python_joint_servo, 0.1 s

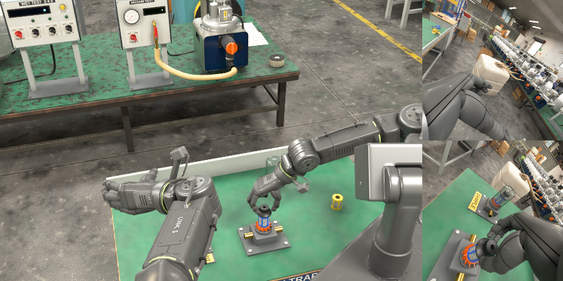R joints 116 61 -123 121 85 -41 16, 477 -180 124, 1 -3 -100, 71 71 -2, 34, tips 13 16 104, 20 63 105, 5 63 105, -8 34 55, -18 33 50. L joints -9 132 40 129 65 -66 172, 504 210 446, 84 -42 -34, -42 -90 8, 81, tips 13 10 103, 18 -89 104, 3 -89 105, -11 -90 102, -24 -88 86. Torso joints 670. Base. Camera -161 595 1058, 61 -55 -57, -69 -72 -3
right.servo_j([2.029, 1.068, -2.140, 2.104, 1.488, -0.716, 0.273])
right.gripper.move(0.034)
right.move_thumb(0.013, 0.016, 0.104)
right.move_index(0.020, 0.063, 0.105)
right.move_middle(0.005, 0.063, 0.105)
right.move_ring(-0.008, 0.034, 0.055)
right.move_little(-0.018, 0.033, 0.050)
left.servo_j([-0.154, 2.309, 0.706, 2.260, 1.136, -1.149, 3.007])
left.gripper.move(0.081)
left.move_thumb(0.013, 0.010, 0.103)
left.move_index(0.018, -0.089, 0.104)
left.move_middle(0.003, -0.089, 0.105)
left.move_ring(-0.011, -0.090, 0.102)
left.move_little(-0.024, -0.088, 0.086)
torso.move(0.670)
base.move(0.000, 0.000, 0.000)

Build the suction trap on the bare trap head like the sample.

right.servo_j([1.828, 1.053, -1.927, 1.878, 2.053, -0.866, -0.730])
left.servo_j([-0.158, 2.309, 0.703, 2.264, 1.129, -1.150, 3.014])
torso.move(0.672)
